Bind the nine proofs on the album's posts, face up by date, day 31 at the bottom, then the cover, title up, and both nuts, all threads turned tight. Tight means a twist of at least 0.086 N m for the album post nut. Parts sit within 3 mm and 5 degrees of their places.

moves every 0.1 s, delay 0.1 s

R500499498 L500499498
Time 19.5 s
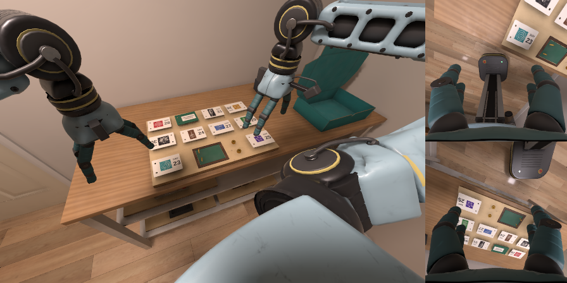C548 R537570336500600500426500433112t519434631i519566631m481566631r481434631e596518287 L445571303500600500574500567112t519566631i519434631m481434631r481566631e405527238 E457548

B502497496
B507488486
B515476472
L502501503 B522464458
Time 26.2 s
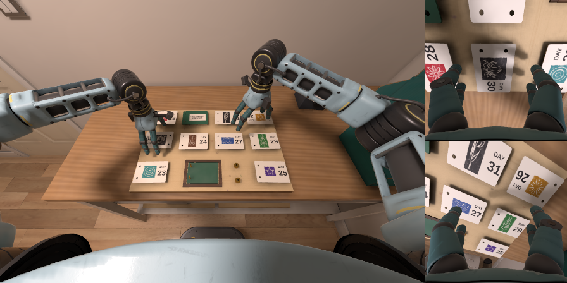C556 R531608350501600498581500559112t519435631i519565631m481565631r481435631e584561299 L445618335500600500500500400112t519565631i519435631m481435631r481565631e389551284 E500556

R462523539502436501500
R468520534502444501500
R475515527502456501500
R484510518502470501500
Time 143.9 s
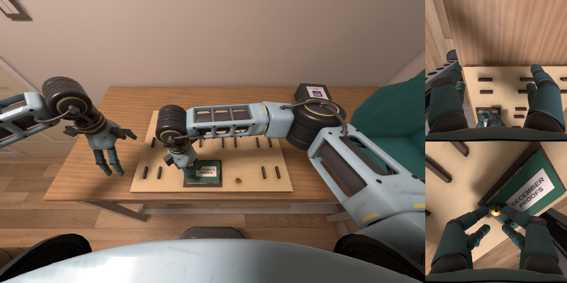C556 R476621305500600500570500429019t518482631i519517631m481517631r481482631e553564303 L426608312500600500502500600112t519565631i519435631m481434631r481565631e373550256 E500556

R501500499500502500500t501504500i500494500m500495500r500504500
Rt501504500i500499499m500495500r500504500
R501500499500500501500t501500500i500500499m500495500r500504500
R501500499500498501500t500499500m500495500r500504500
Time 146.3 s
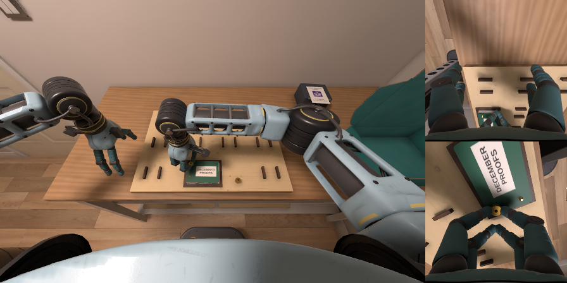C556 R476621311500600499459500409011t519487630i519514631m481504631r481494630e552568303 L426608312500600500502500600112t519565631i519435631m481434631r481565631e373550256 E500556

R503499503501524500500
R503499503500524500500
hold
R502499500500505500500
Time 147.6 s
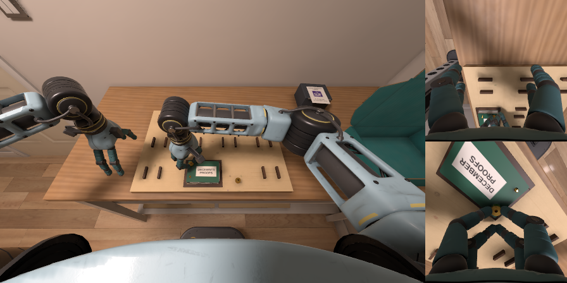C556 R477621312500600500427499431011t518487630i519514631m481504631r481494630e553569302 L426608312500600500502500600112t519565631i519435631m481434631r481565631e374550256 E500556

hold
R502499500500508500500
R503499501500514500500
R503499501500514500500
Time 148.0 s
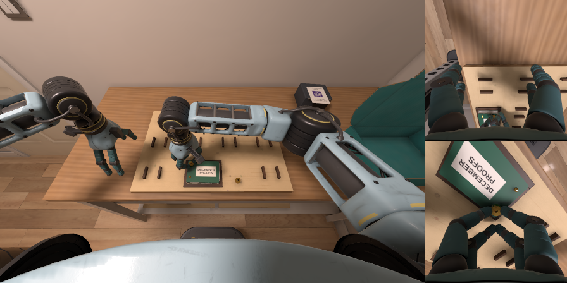C556 R477621312500600499423499436011t518487630i519514631m481504631r481494630e553569302 L426608312500600500502500600112t519565631i519435631m481434631r481565631e374550256 E500556

hold
hold
hold
hold
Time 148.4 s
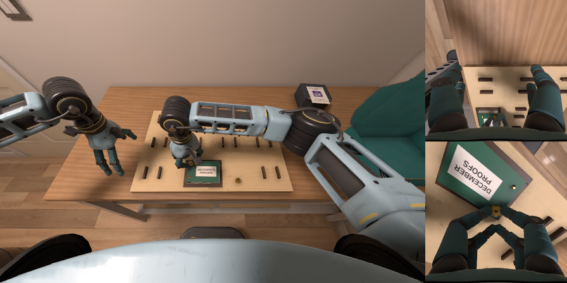C556 R477621313500600499419499442011t518487630i519514631m481504631r481494630e553569302 L426608312500600500502500600112t519565631i519435631m481434631r481565631e374550256 E500556

R502499500501507500500
R503499500501514500500t500520490i500466478
R503499500500513500500e501506498
R502500500500508500500
hold
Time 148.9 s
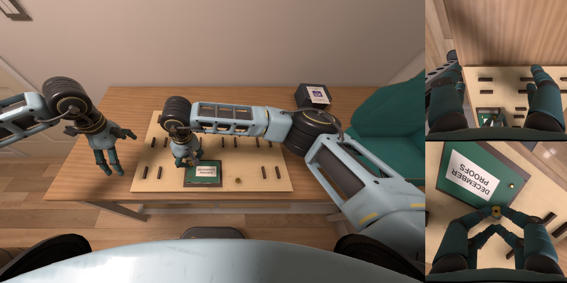C556 R478621313499600500412499452011t518487630i519514630m481504631r481494630e554571302 L426608312500600500502500600112t519565631i519435631m481434631r481565631e374550256 E500556

hold
hold
R501499500500501500500t500511496i500481491m500482490r500517490
Rt501500500i500500501m500499500r500499500
Rt500498500i500502500m500502500r500498500
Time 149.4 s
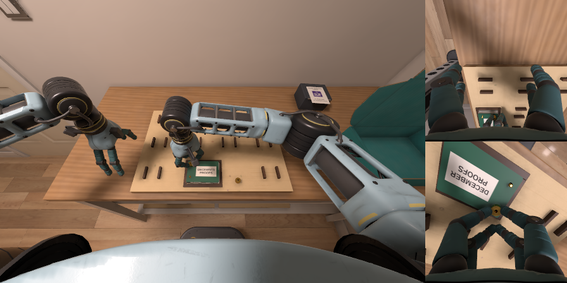C556 R478621313500600500412499453011t518486630i519514631m481504631r481494630e554571302 L426608312500600500502500600112t519565631i519435631m481434631r481565631e374551256 E500556

Rt500496500i500504500m500504500r500496500
R501499499t500489500i500510499m500516500r500486500
R501498498t500482501i500518499m500523500r500479500
R501494498t500488501i500513500
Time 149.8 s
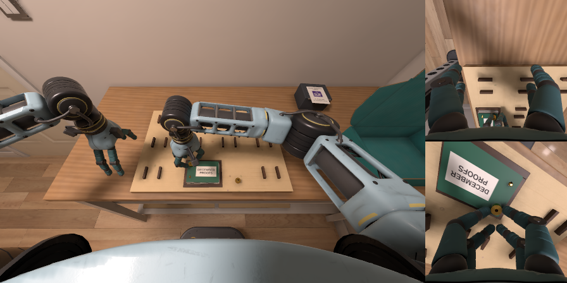C556 R478621313500600500411500454026t518479630i519521631m481513631r481486631e554571302 L426608312500600500502500600112t519565631i519435631m481434631r481565631e374550256 E500556

R501490498500498500500t500495501i500506500
R503487497501488500500m500506500
R505487494501476501500
R509491490502460501500
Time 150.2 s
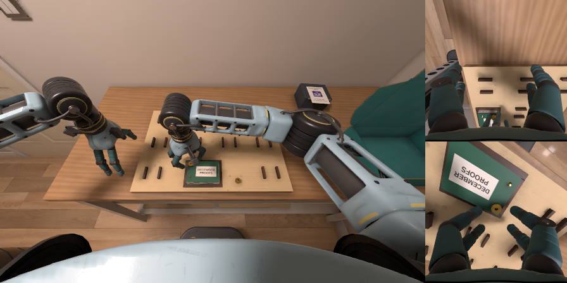C556 R478618313500600500415500448044t518470631i519530631m481529631r481471631e554569302 L426608312500600500502500600112t519565631i519435631m481434631r481565631e374551256 E500556

R513495487502448502500
R516498485502440503500
R518499484501437504500
R519499483501437504500
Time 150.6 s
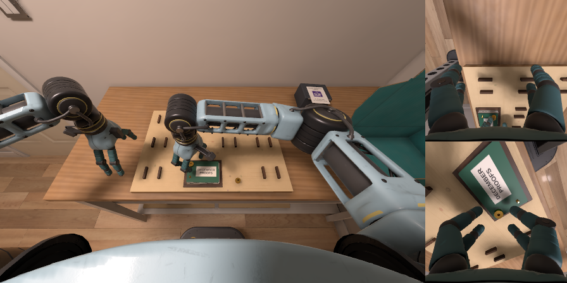C556 R482616309496600502458500409043t518470631i519530631m481530631r481470631e561567303 L426608312500600500502500600112t519565631i519435631m481434631r481565631e374551256 E500556

R521499483500437503500
R522499483499436503500
R524499484499436503500
R525499485498436503500
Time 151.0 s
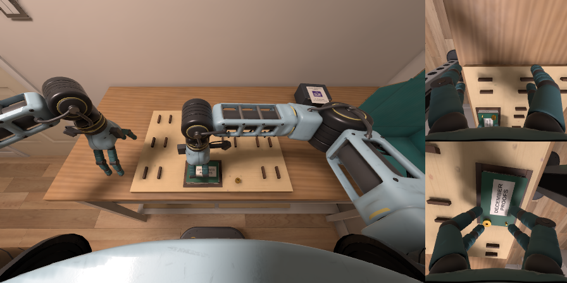C556 R488616303492600497531500405043t518470631i519530631m481530631r481470631e570566302 L426608312500600500502500600112t519565631i519435631m481434631r481565631e373551256 E500556

R527499486497437503500
R528499487497437502500
R529499489496437502500
R529499490496436501500
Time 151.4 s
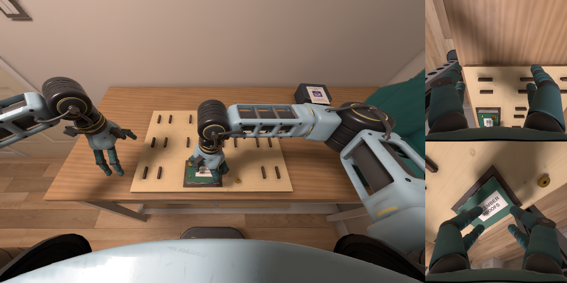C556 R497616298494599489587500450043t518470631i519530631m481530631r481470631e577565300 L425608312500600500502500600112t519565631i519435631m481434631r481565631e373551256 E500556

R530499492496436501500
R530499493496436500500
R529499495496436499500
R528499496496436498500
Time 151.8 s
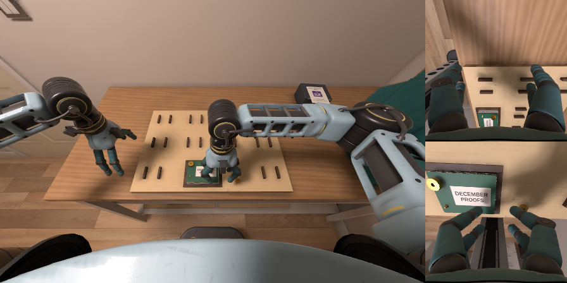C556 R507616296503599484597500522043t518470631i519530631m481530631r481470631e582563299 L425608312500600500502500600112t519565631i519435631m481434631r481565631e373551256 E500556

R527499498497436498500
R526499499497437497500
R525499500498437497500e505487500
R524499500499437496500e504477501
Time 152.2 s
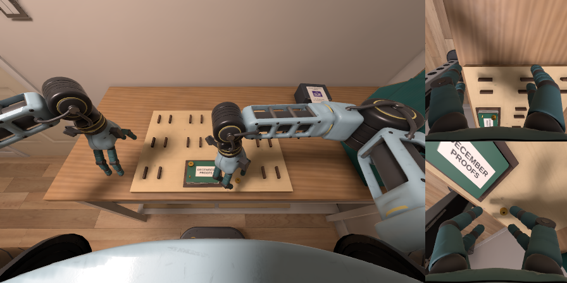C556 R516616295517598488557500582043t518470631i519530631m481530631r481470631e583560299 L425608312500600500502500600112t519565631i519435631m481434631r481565631e373551256 E500556

R522500501499438496500e507476500
R518503501499446497500
R513506500499457497500
R509507499500471498500
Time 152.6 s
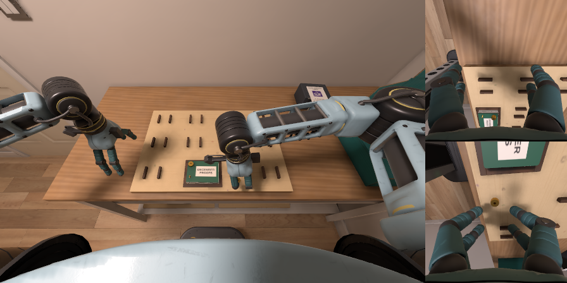C556 R523616296524597502492500600043t518470631i519530631m481530631r481470631e586554299 L425608312500600500502500600112t519565631i519435631m481434631r481565631e373551256 E500556

R506506499500483499500
R503503499500492500500
R501502499500497500500
hold
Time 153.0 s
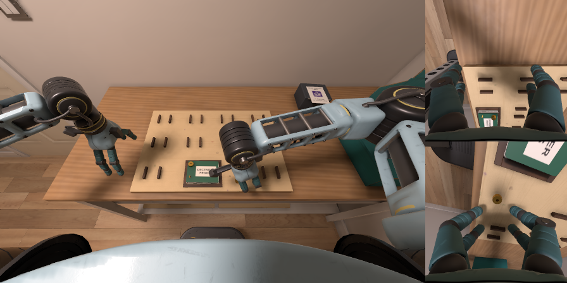C556 R525618296525597507471500596043t518470631i519530631m481530631r481470631e587554298 L425608312500600500502500600112t519565631i519435631m481434631r481565631e373551256 E500556

hold
hold
R499512500t501507500i500494500m500494500r500506500
R498522501t501513500i500488500m500487500r500512500
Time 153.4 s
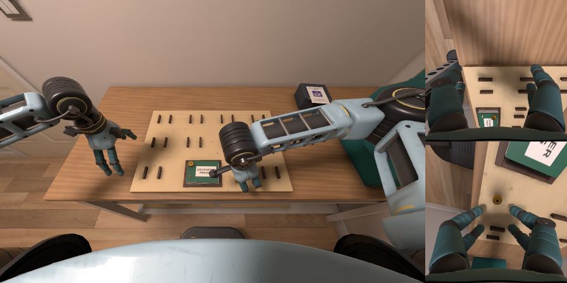C556 R524619296525597507471500596041t518472631i519529631m481529631r481471631e586554299 L425608312500600500502500600112t519565631i519435631m481434631r481565631e373551256 E500556

R498522501t500513500
R499513500t500511499i500488500m500487499r500512500
Ri500495500m500494499r500505500
Ri500495500m500495500r500505500
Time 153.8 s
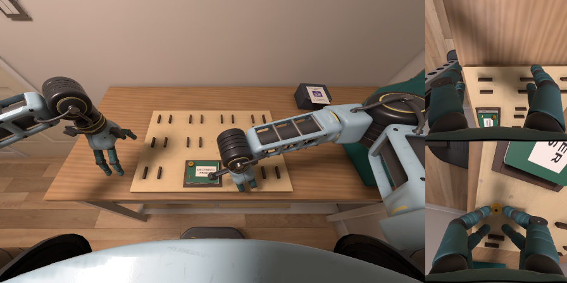C556 R524625297525597507471500596015t519485631i519517631m481515631r481484631e585557299 L425608312500600500502500600112t519565631i519435631m481434631r481565631e373551256 E500556

R501500499i500497499m500498499r500502499
Rt500506497i500489496m500491496r500509496
R501497499t500511495i500483493m500485493r500515493
R501492499t500512495i500481492m500484493r500516493
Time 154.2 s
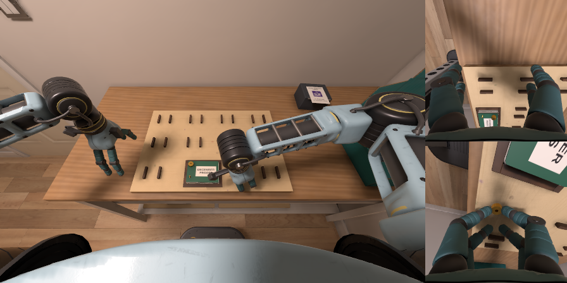C556 R524625297525597507471500596012t519487630i519516631m481508628r481491628e585557299 L425608312500600500502500600112t519565631i519435631m481434631r481565631e373551256 E500556

R501484499
R499479499500498500500t500511496i500481492
R490478502500490500500
R478482504500479500500
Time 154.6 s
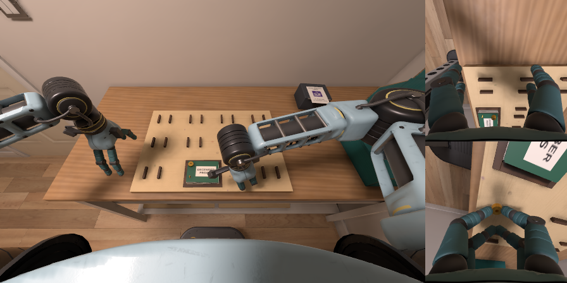C556 R523619297524597508468500595012t519487630i519515631m481505627r481494627e585554299 L425608312500600500502500600112t519565631i519435631m481434631r481565631e373551256 E500556

R462488508500465500500
R450494510500454500500
R441498511500448500500
R438499510501445500500
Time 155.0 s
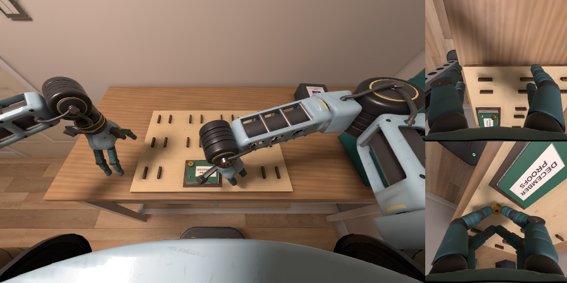C556 R508616301519597518429501570012t519487630i519515631m481505627r481494627e572552303 L425608312500600500502500600112t519565631i519435631m481434631r481565631e373551256 E500556

R437500509501444501500
R439500508500445501500
R447501506500452501500
R458501505500462501500
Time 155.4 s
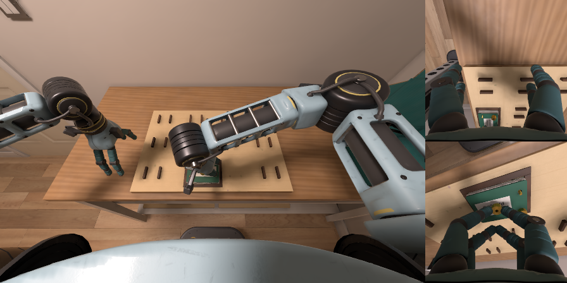C556 R487616304505597525401501516012t519487630i519515631m481505627r481494627e558550305 L426608312500600500502500600112t519565631i519435631m481434631r481565631e374551256 E500556

R472502503501474502500
R483501502500484502500
hold
hold
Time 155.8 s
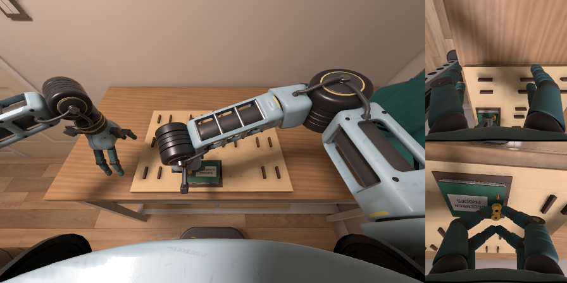C556 R479616305498597525400500491012t519487630i519515631m481505627r481494627e554550305 L426608312500600500502500600112t519565631i519435631m481434631r481565631e374550256 E500556

hold
R501500499
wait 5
R502500494501500500500
R502501490
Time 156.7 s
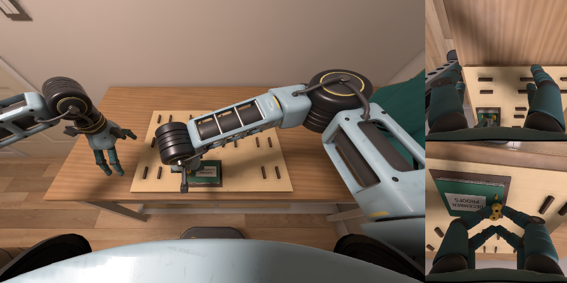C556 R479617305497597525400500491012t519487630i519515631m481505627r481494627e554550305 L426608312500600500502500600112t519565631i519435631m481434631r481565631e373551256 E500556

R502502489501500499500
R502502492
R502502495
R501502498
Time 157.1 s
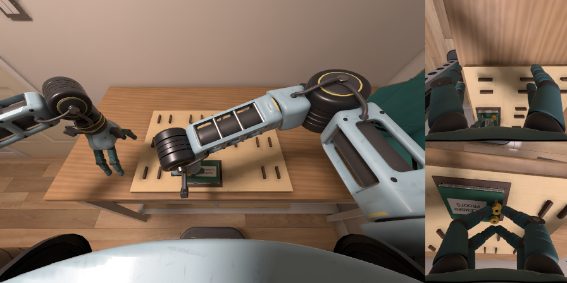C556 R479617302498596526400501491012t519487630i519515631m481505627r481494627e553550305 L426608312500600500502500600112t519565631i519435631m481434631r481565631e374551256 E500556

R501503499
R501503499
R501504499
R501504499
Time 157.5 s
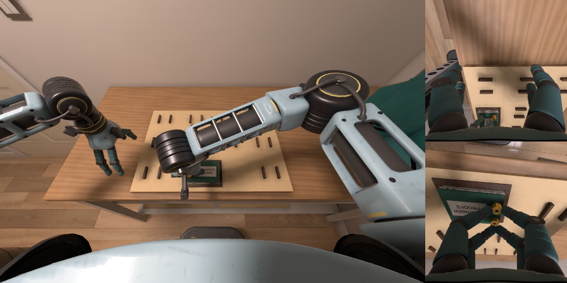C556 R479618302498596526400501491012t519487630i519515631m481505627r481494627e553551305 L426608312500600500502500600112t519565631i519435631m481434631r481565631e373551256 E500556

R501503499
R501502499
hold
hold
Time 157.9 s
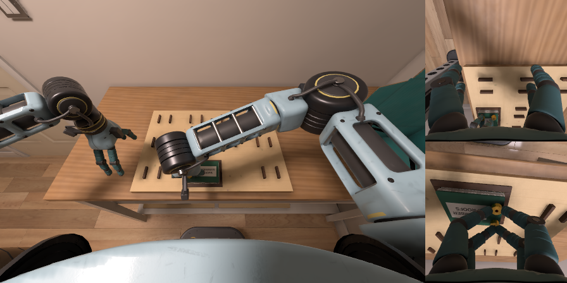C556 R479619302498596526400501491012t519487630i519515631m481505627r481494627e553551305 L426608312500600500502500600112t519565631i519435631m481434631r481565631e373551256 E500556

hold
R504500499500524500500t500512495i500479490m500489495r500511495
R508500498500549501500m500489494
R510500496501569501500e481515497
R510500494501575500500
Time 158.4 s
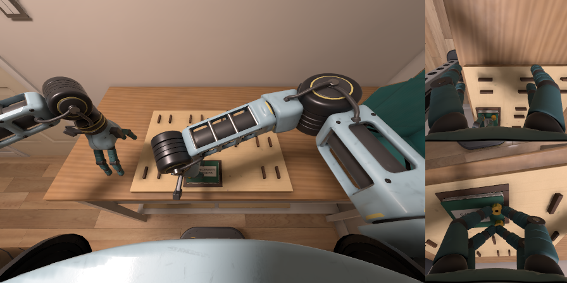C556 R481619302508597524406500533011t519487630i519515630m481505627r481494628e550553305 L426608312500600500502500600112t519565631i519435631m481434631r481565631e374551256 E500556

R509500492501576500500
R507500491501575500500e488505498
R505500489501575500500e490503498
R503500488501576500500e496504499
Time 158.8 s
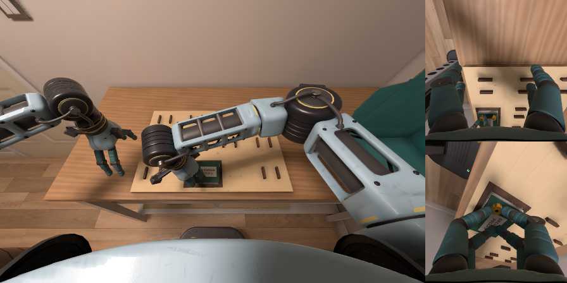C556 R484619299524597509465500594011t519487630i519515630m481505627r481494628e546556304 L426608312500600500502500600112t519565631i519435631m481434631r481565631e374550256 E500556

R501500488501576500500e501510499
R499500489501576500500
R496500490500575500500
R495500491500576501500
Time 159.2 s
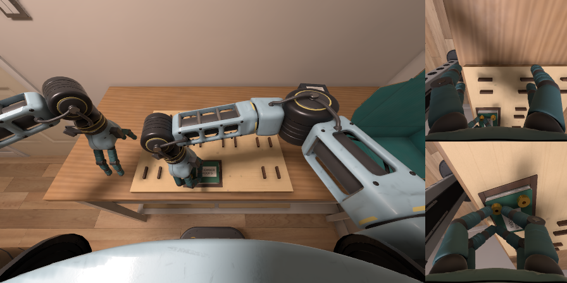C556 R483619295523597488551499586011t519487630i519515630m481505627r481494628e547560303 L426608311500600500502500600112t519565631i519435631m481434631r481565631e374550256 E500556

R493500493500576501500
R492500494500576500500
R490500497500576500500
R490500499500576500500
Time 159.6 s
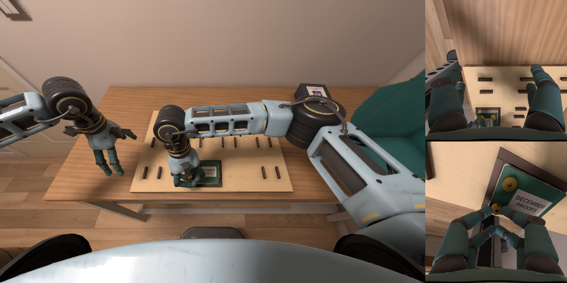C556 R480619293504597475599500515011t519487630i519515630m481505627r481494628e554564303 L426608311500600500502500600112t519565631i519435631m481434631r481565631e373550256 E500556

R490500501501576500500
R491500503501575501500
R493500505500575501500e521508497
R495500507500576501500e518508497
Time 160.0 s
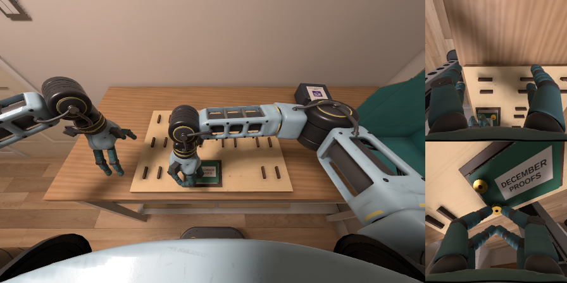C556 R476619294483597482575500434011t519487630i519515630m481505627r481494628e562566303 L425608312500600500502500600112t519565631i519435631m481434631r481565631e373551256 E500556

R497500508500576501500e513508497
R498500509500576501500
R500500509500576501500
R502500509500576501500
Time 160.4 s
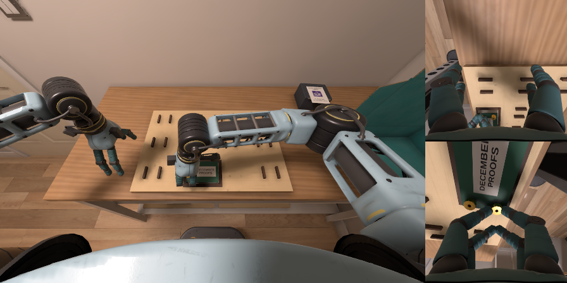C556 R475619298475597501497501400011t519487630i519515630m481505627r481494628e565568302 L425608312500600500502500600112t519565631i519435631m481434631r481565631e373551256 E500556

R505500508501576501500e489515496
R506500507501572501500
R505500505501552501500
R504500502
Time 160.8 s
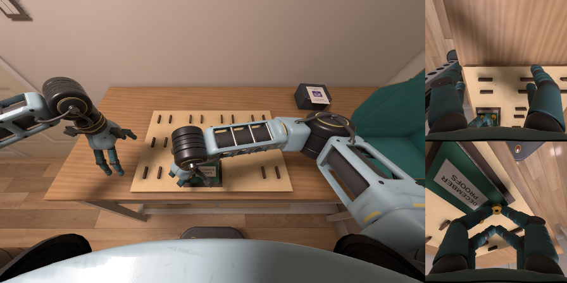C556 R477620301483597520425501434011t519487630i519515630m481505627r481494628e561573301 L425608312500600500502500600112t519565631i519435631m481434631r481565631e373551256 E500556

R502500501500510500500
hold
R501500500i501478489
hold
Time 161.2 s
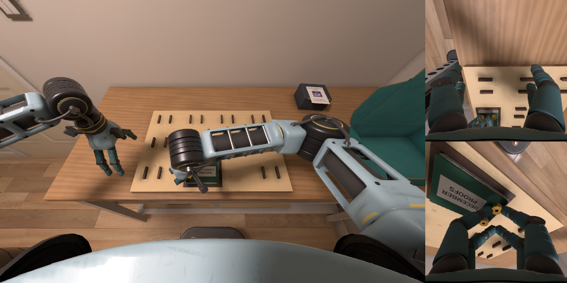C556 R477620301485597521419500441012t519487630i519515630m481505627r481494628e560574301 L426608312500600500502500600112t519565631i519435631m481434631r481565631e373551256 E500556

Rt500506498i500489495m500494497r500506497
R501500500500501500500t500501500i500501500m500499500r500499500
Rt500498500i500502500m500502500r500498500
R501500499500500500500t500496500i500504500m500504500r500496500
R499499497500486499500t500493500i500506500m500510501r500492501
R497498495499464498500t500493500i500506500m500512502r500490502
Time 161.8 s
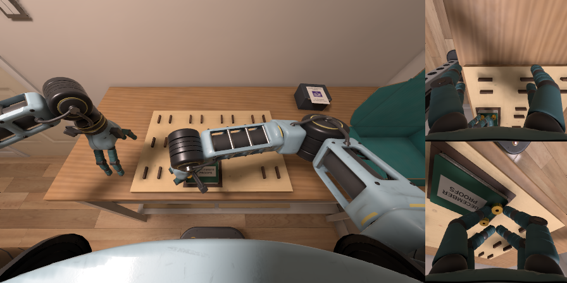C556 R477620301485597521421501439020t519483630i519519631m481509628r481489628e561573301 L426608312500600500502500600112t519565631i519435631m481434631r481565631e373551256 E500556

R496498493498444497500i500502501m500511503r500491503
R496498491497433496500r500493502
R497499490498429496500i500499500m500505501
R499500490499428496500t500500501m500503501
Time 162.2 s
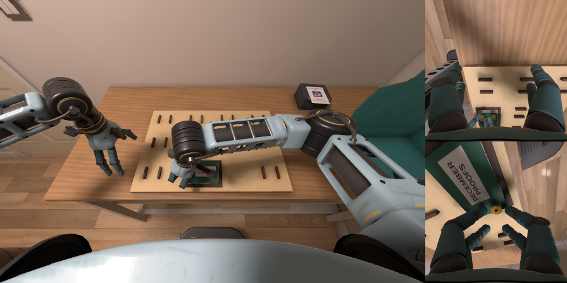C556 R475619299480598505478501402027t519478630i519522631m481519631r481480631e562570302 L426608312500600500502500600112t519565631i519435631m481434631r481565631e373551256 E500556

R501500489500428496500
R503500489501428496500
R505500490502428496500r500499500
R507500491503428496500
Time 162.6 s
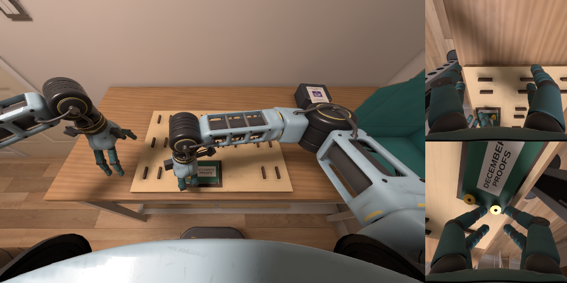C556 R476620295487599491558501419027t519478631i519521631m481521631r481479631e559566303 L426608312500600500502500600112t519565631i519435631m481434631r481565631e373551256 E500556

R508500492503428497500
R510500494504428498500
R511500496504428499500
R512500498504428499500
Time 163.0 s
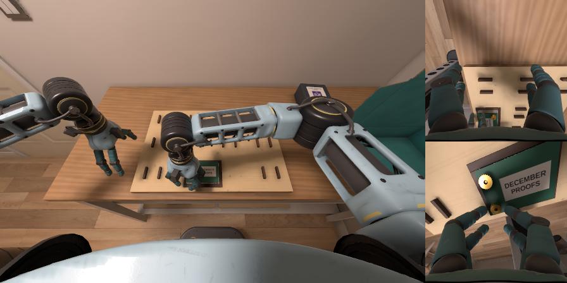C556 R479620293499599490599500489027t519478631i519521631m481522631r481479631e556563304 L426608312500600500502500600112t519565631i519435631m481434631r481565631e374551256 E500556

R512500500504428500500
R511500502504428501500
R510500504503428503500
R509500507503428503500
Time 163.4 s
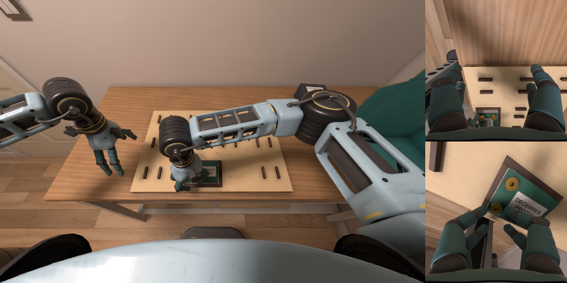C556 R482620294504600496575499566027t519478631i519521631m481522631r481479631e556559304 L426608312500600500502500600112t519565631i519435631m481434631r481565631e374551256 E500556

R508501508502428504500
R506502510501428504500
R503502508500440503500
R502501505500463502500
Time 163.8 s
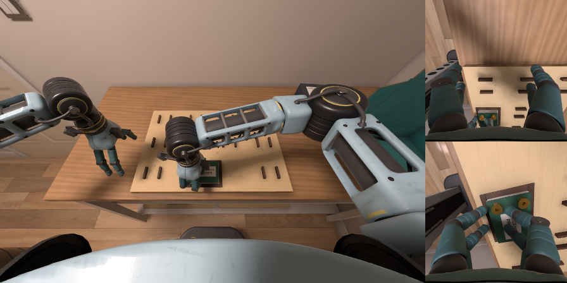C556 R484621297501600500503500600027t519478631i519521631m481522631r481479631e559557305 L426608312500600500502500600112t519565631i519435631m481434631r481565631e373551256 E500556

hold
hold
R501500499500499500500
hold
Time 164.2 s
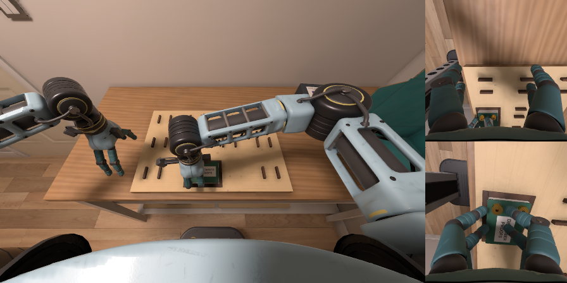C556 R484621298500600500489500599027t519478631i519521631m481522631r481479631e560557305 L426608312500600500502500600112t519565631i519435631m481434631r481565631e373551256 E500556

hold
R501500499500499500500t500506500i500496501m500495500r500504501
hold
Rt500506500i500495500m500495500r500504500
R501500499500501500500t500505500i500494500m500495500r500506500
Rt500503499i500496499m500497499r500504499
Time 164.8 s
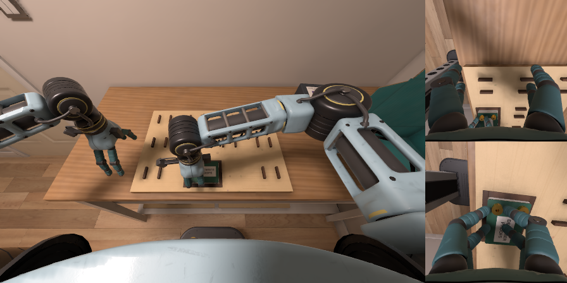C556 R484621298500600500488500599017t519485631i519518632m481517631r481482631e560557305 L426608312500600500502500600112t519565631i519435631m481434631r481565631e373551256 E500556

R501500498500506500500t500507496i500487495m500489495r500512495
R500500494501525500500t500512494i500479490m500482491r500519491
R500500491501547500500t500513494i500478490m500482491r500518491
R498499489501564501500t500515493i500475487m500484491r500516491
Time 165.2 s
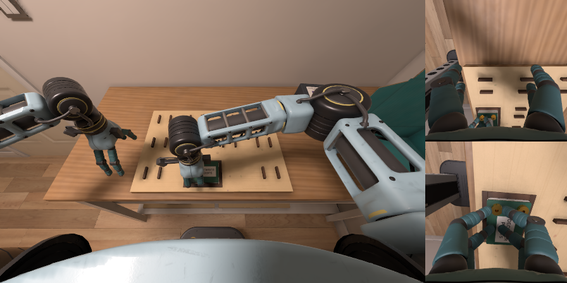C556 R484621297501600500503500600012t519487630i519515631m481506627r481494627e559558305 L426608311500600500502500600112t519565631i519435631m481434631r481565631e373551256 E500556

R496499489501571501500t500516492i500474486m500484491r500515491
R493499490501573501500t500517492i500473486m500483491r500516491
R492499492500574501500e491513498
R490500494500575501500
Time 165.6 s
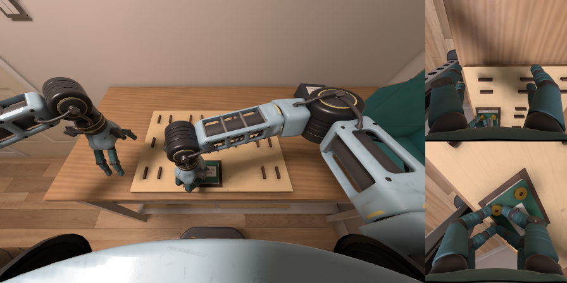C556 R482621294500600501574499567011t519488630i519515631m481505627r481495627e557560304 L426608312500600500502500600112t519565631i519435631m481434631r481565631e373551256 E500556

R489500496500575501500
R489500499501574500500
R489499501501574500500
R490499503501574500500
